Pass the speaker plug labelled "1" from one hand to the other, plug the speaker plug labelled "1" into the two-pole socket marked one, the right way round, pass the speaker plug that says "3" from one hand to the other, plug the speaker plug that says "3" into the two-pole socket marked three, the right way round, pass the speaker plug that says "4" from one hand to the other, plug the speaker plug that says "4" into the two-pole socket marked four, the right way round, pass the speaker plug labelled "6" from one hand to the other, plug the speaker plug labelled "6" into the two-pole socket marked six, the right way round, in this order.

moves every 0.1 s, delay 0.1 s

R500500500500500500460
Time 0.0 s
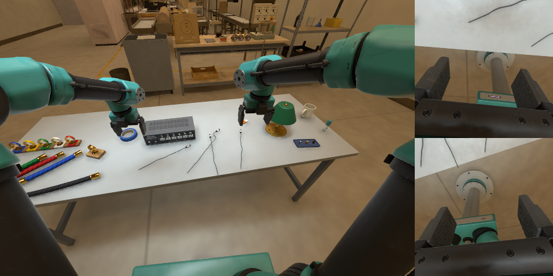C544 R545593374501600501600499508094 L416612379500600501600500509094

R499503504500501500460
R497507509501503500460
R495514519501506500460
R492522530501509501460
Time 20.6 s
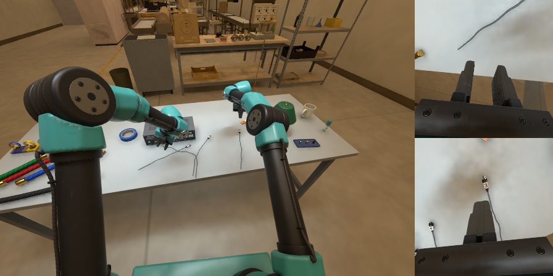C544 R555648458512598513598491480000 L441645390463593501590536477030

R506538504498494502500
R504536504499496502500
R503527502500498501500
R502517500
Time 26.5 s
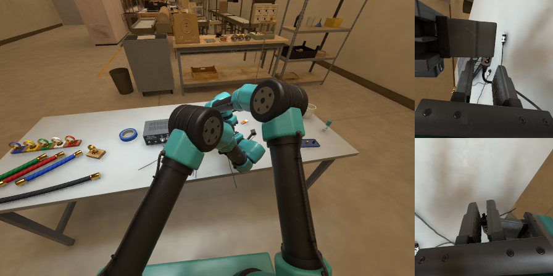C544 R534646416530595490574470439012 L526645408451533581526594477030

L497503507
hold
hold
L500500500500500500471
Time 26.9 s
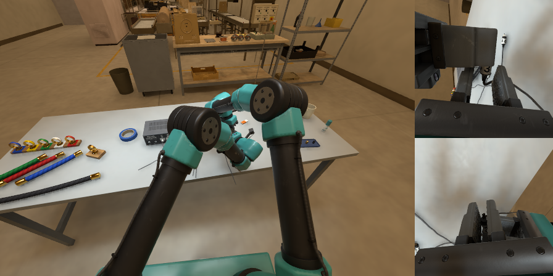C544 R534646416530595490574470439012 L525646410451533581526594477030

hold
hold
hold
hold
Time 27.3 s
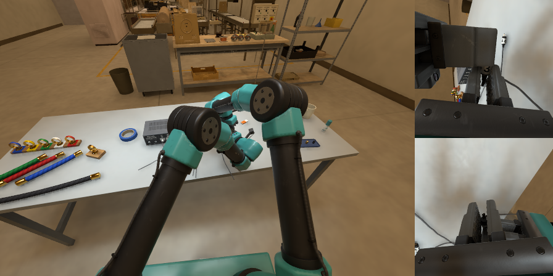C544 R534646416530595489574470439012 L525646410451533581526594477013

hold
R500500500500501500510
R500500500500501500508
R500500500500500500500
hold
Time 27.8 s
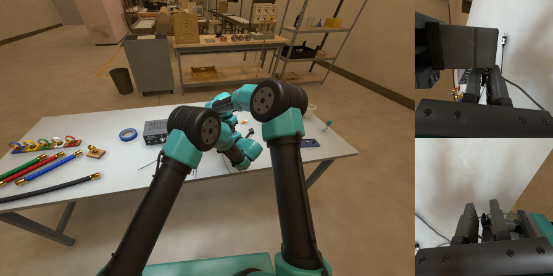C544 R534646416530595489573470439020 L525646410451533581526594477013

R499496501500500500506 L497500498
R498489504 L492501494500499500500
R495487510501499502500 L483502492500496498500
R492490519501498504500 L471505493499493495500
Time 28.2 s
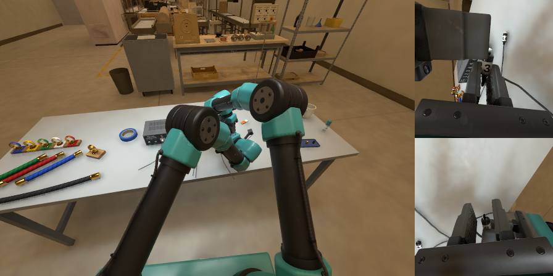C544 R533643418529595490574471439026 L521646408450534580528593478013

R487501527502496508500 L461508496498490493500
R482518533503494512500 L457511500498487492500
R481530536504494514500 L457512503498485492500
R480534536504494515500 L455512504498485492500
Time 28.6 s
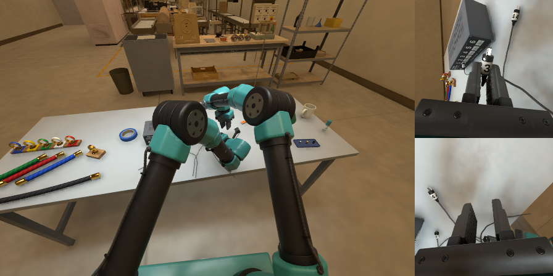C544 R526648432514599495582486444026 L503651407441542568542589482013

R483529531504494513500 L455512504498485491500
R489520521503496508500 L456512504498485491500
R494511511502498505500 L457511504498485491500
L456511504497485491500
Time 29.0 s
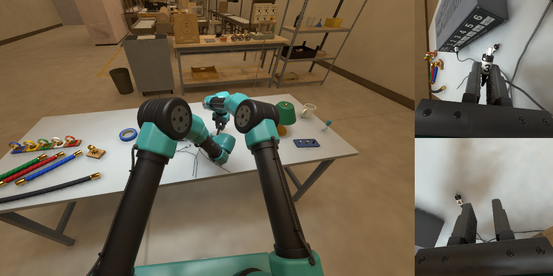C544 R520658441500600500586499449026 L483656409433553552557581491013

L457511503498486492500
L456512504498486491500
L457512504498485491500
R500500501 L457512504498485491500
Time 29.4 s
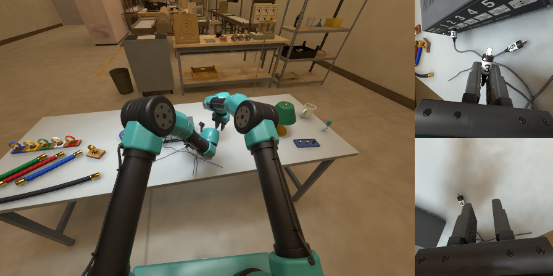C544 R520658442500600500586500449026 L464661411431564535569573502013

L460512504498486492500
L464512507498488493500
L473512510498491495500
L484513513499495497500
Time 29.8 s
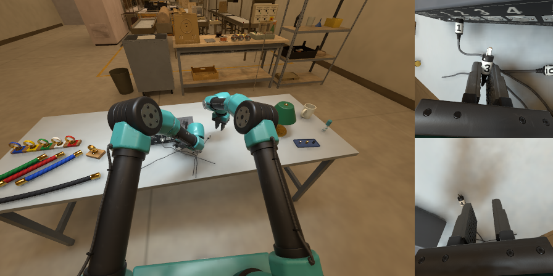C544 R520658442500600500586500449026 L448667414434572521575565513013

L492511513
L497507510
L499504506
hold
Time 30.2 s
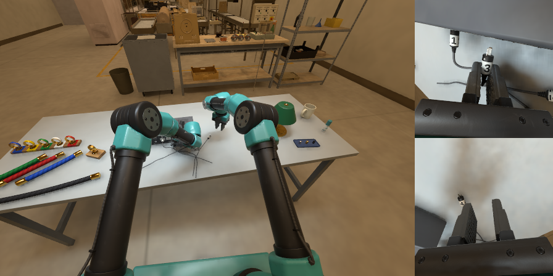C544 R520658442500600500586500449026 L446670418434572520575565514013

hold
hold
L500500501500500499500
L501500502
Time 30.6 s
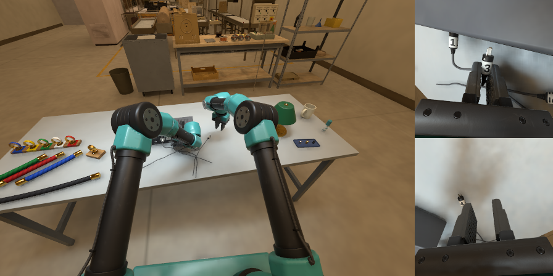C544 R520658442500600500586500449026 L446670419434573520575564514013

L500500504
L500500505
L500500505
L500500504
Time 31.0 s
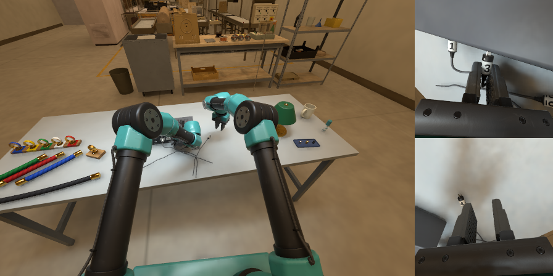C544 R520658442500600500586500449026 L446671420435573520576564514013

L499500504
hold
L500500502
L500500502
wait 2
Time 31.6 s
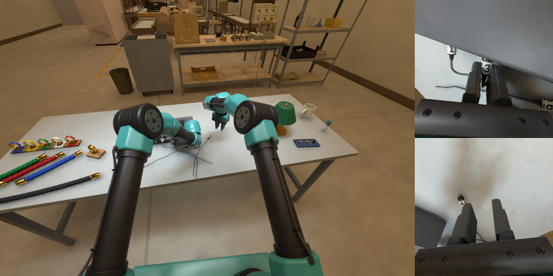C544 R520658442500600500586500449026 L446671421434573519576564514013

L499500503
L499500504
L499500506
L499500507
L498500507
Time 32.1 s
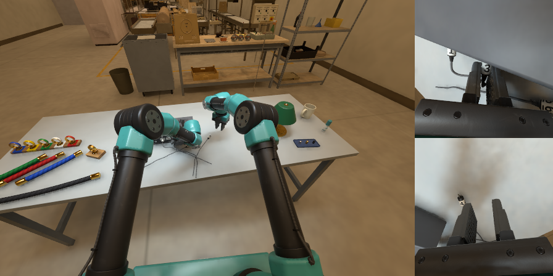C544 R520658442500600500586500449026 L446671423434573519575564514013

L499500505
L499500505
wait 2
L499500502
L500500499
hold
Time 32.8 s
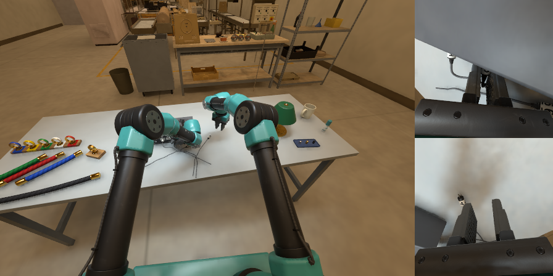C544 R520658442500600500586500449026 L446671423435573519576564514013

hold
L500500500
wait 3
L500500500500500500510
L500500500500500500508
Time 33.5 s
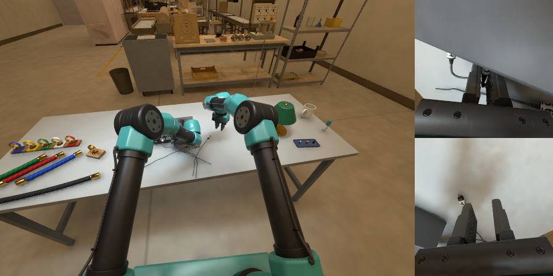C544 R520658442500600500586500449026 L446671423435573520576564514013

hold
hold
hold
R496501501 L504496497
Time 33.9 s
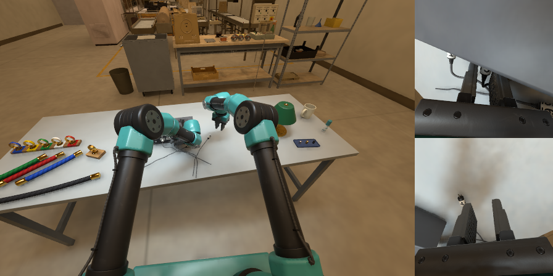C544 R520658442500600500586500449026 L445671423435573520576564514021

R490503502 L508490493
R481506504 L512479487
R472508507 L514470480
R471512507 L506467476
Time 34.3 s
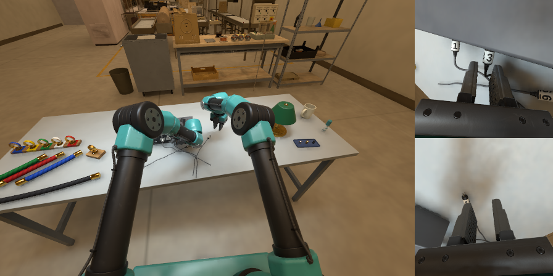C544 R514660443500600500586500449026 L450664418435573520576564514021

R476515506 L493469475
R484515504 L477475476
R492512502 L463482480
R498507501 L457486483
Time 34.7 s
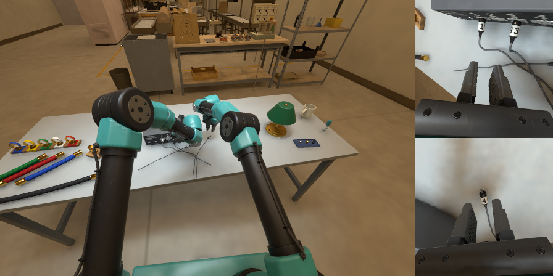C544 R505666446500600500586500449026 L444652408435573520576564514021

L456487483
L467491487
L477494492
R501501500 L489497496
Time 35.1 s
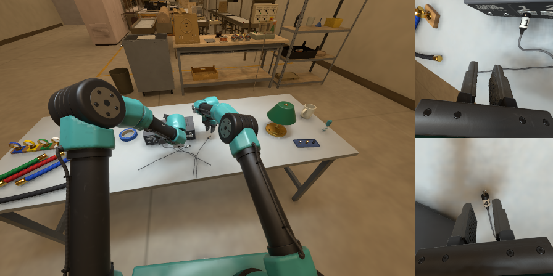C544 R505667446500600500586500449026 L427647402435573520576564514021

hold
hold
hold
R500505501
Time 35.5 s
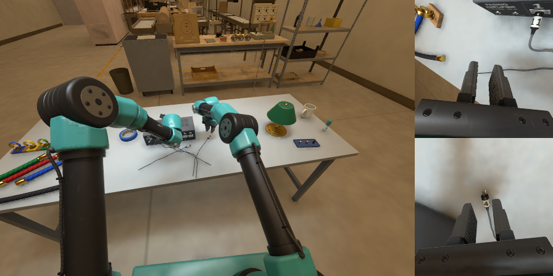C544 R505667446500600500586500449026 L426646401435573520576564514021

R501511501
R502519502
R502523504 L499500500
R502523503
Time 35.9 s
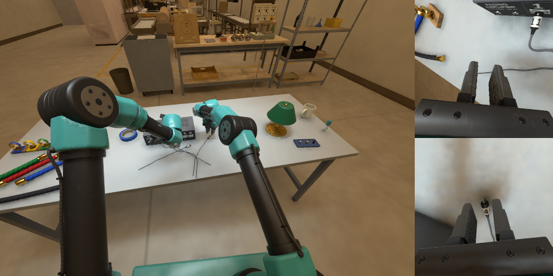C544 R506675447500600500586500449026 L426646401435573520576564514021

R502517502 L500500500
R501510501
R500506500
hold
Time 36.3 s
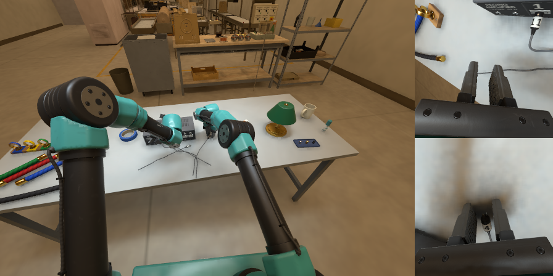C544 R506680447500600500586500450026 L426646401435573520576564514021

hold
R500499500500500500474
hold
hold
hold
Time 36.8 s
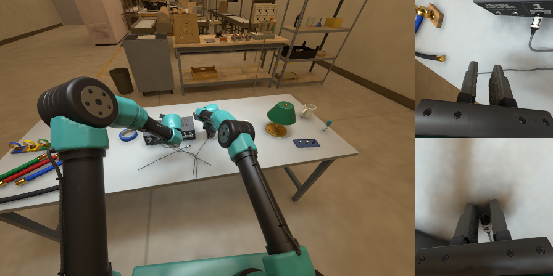C544 R506680447500600500586500450014 L426646401435573520576564514021

hold
hold
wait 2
R500493500 L504500496500502501510
R500485499 L509500492501504503500
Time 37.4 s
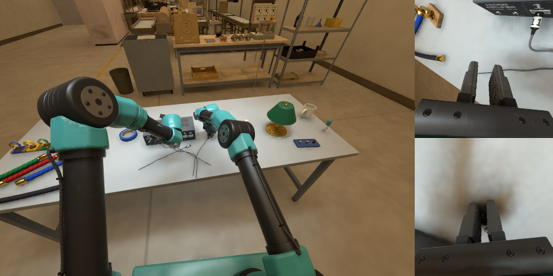C544 R506679447500600500586500449012 L426646400434573521575564513023

R499476494498502498500 L516500485503507506500
R498472486496503496500 L523502478504511509500
R496474476493505493500 L527502475504513511500
R495479467490507490500 L529502474504513511500
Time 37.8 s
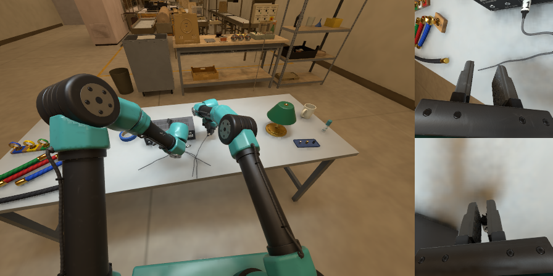C544 R505668441506600494583492445012 L436647392430562534568573506031

R494483464489508489500 L528502474504513511500
R493483462489508488500 L529502473504514512500
R494484462488508488500 L529502474504513511500
R494484463488508488500 L529501475504513511500
